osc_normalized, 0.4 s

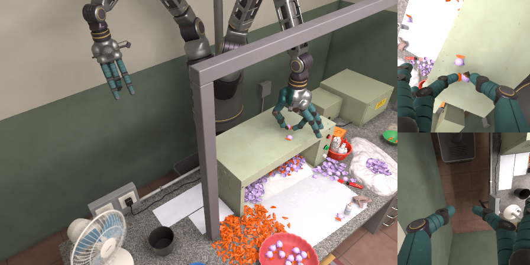R 647 19 564, -2 2 -100, 11 99 1, 49, tips 0 -40 232, 37 164 207, 0 37 234, -37 164 207. L 1 620 334, 1 -2 -100, 51 -86 2, 31, tips 0 32 232, 37 -147 220, 0 -28 234, -37 -147 220. Camera 1003 1372 1293, -40 -66 -63, -82 57 -7

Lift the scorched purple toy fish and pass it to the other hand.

[-0.064, 0.292, -0.028, 0.059, 0.080, -0.410, 0.51, 0.000, 0.000, 0.000, 0.000, 0.000, 0.000, 0.000, 0.000, 0.000, 0.000, 0.000, 0.000, 0.403, -0.157, 0.235, -0.214, -0.072, 0.175, 0.84, 0.000, 0.000, 0.000, 0.000, 0.090, 0.050, 0.000, 0.000, 0.000, 0.000, 0.090, 0.050]
